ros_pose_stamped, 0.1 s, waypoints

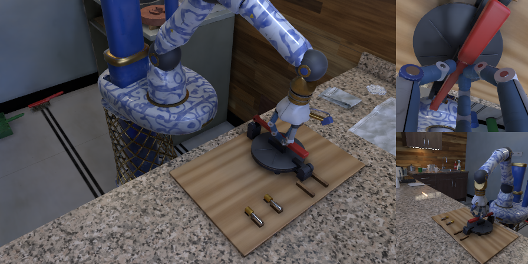R 536 20 938, -11 0 -99, -25 -97 2, 7, tips 0 -17 144, 6 7 141, -5 7 141. Base. Camera 842 -675 1583, -51 55 -66, 73 68 1
pose: {position: {x: 0.5360, y: 0.0203, z: 0.9379}, orientation: {x: 0.990, y: -0.128, z: -0.056, w: 0.005}}
gripper: {position: 0.0072}
thumb: {thumb_x: 0.0000, thumb_y: -0.0172, thumb_z: 0.1444}
index: {index_x: 0.0060, index_y: 0.0068, index_z: 0.1410}
middle: {middle_x: -0.0047, middle_y: 0.0072, middle_z: 0.1409}
base: {forward: 0.0000, left: 0.0000, turn_left: 0.000}

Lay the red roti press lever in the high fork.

pose: {position: {x: 0.5361, y: 0.0198, z: 0.9360}, orientation: {x: 0.990, y: -0.128, z: -0.056, w: 0.005}}
gripper: {position: 0.0035}
thumb: {thumb_x: 0.0000, thumb_y: 0.0044, thumb_z: 0.1328}
index: {index_x: -0.0108, index_y: -0.0064, index_z: 0.1275}
middle: {middle_x: 0.0109, middle_y: -0.0064, middle_z: 0.1278}
base: {forward: 0.0003, left: 0.0003, turn_left: 0.000}
